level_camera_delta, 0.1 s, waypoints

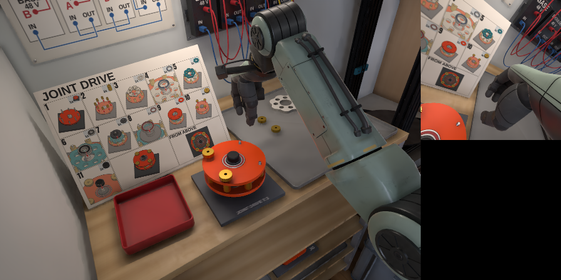R 50 366 558, 0 100 0, -20 0 98, 33, tips 20 31 148, 31 82 150, 8 82 150, -13 49 80. Base. Camera 504, -7 62 78, 99 11 0

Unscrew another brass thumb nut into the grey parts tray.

R487498488500510500499t500501500i500500500m500500500r500500499 B500500500
